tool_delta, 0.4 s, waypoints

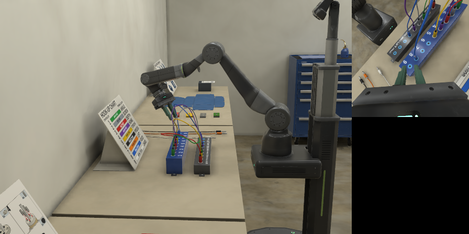R -27 524 2042, 49 80 -35, -76 19 -62, 20. Base. Camera 1487, -1 25 97, 100 2 0

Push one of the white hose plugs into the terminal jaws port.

R484443505503491580508 B500500500
